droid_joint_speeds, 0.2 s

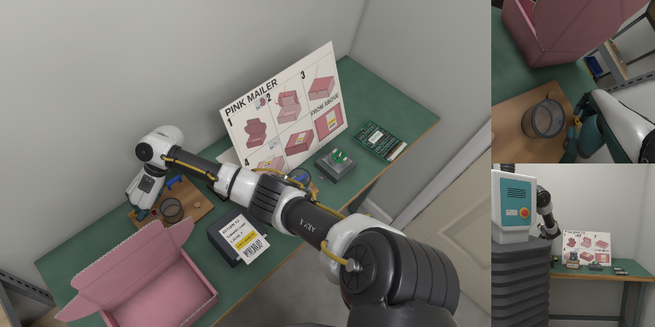R joints 24 36 64 70 -81 -93, 478 -430 867, 19 -5 -98, 30 95 1, 13, tips 17 27 107, 18 66 107, 7 43 74, -9 40 66, -21 39 60. Torso joints 450. Base. Camera 169 -61 1738, 7 -54 -84, -99 -15 1

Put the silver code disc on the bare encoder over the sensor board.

[-0.01, 0.00, 0.03, -0.01, 0.00, 0.00, 0.87, 0.000, 0.000, 0.000, 0.000, 0.000, 0.000, 0.000, 0.000, 0.000, 0.000, 0.000, 0.000, 0.000, 0.000, 0.000, 0.000, 0.000, 0.000, 0.00]
